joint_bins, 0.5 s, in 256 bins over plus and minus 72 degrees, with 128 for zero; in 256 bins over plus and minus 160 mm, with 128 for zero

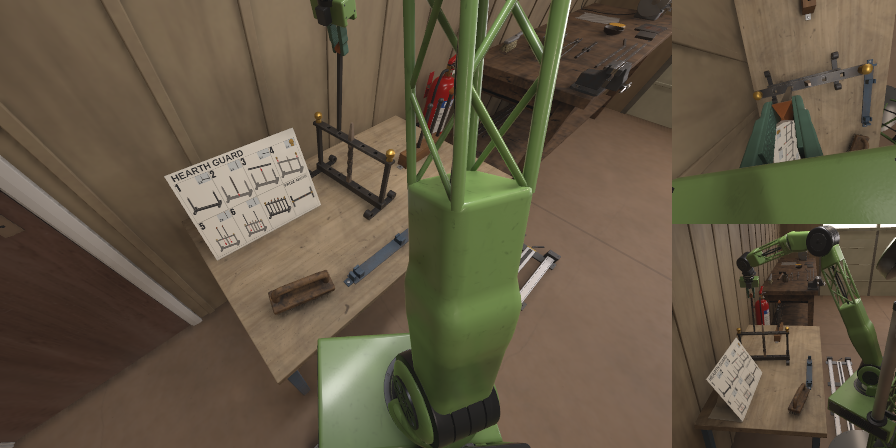R joints -14 23 88 -16 61 68, 842 127 1220, 20 -21 -96, -74 -68 -1, 21. Torso joints 573. Base. Camera 15 190 1488, 62 -4 -78, -6 -100 0

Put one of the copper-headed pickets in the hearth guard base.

128 128 130 128 125 129 0 128 128 128 128
